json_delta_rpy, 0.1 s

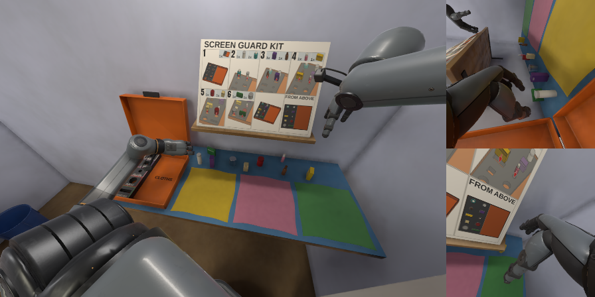R 629 5 377, 0 0 -100, 100 0 0, 96, tips 17 -13 122, 29 106 123, 6 107 125, -18 107 121. L 454 498 133, 69 24 -68, -46 88 -15, 24, tips 17 -18 124, 26 -74 125, 6 -44 75, -13 -40 67. Base. Head 35 42. Camera 118 48 629, 61 43 -67, 57 -82 0

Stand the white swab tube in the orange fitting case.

{"left": {"position": {"x": 10.4, "y": -6.0, "z": -9.1}, "rotation": {"roll": 0.1, "pitch": -0.2, "yaw": -0.8}}}
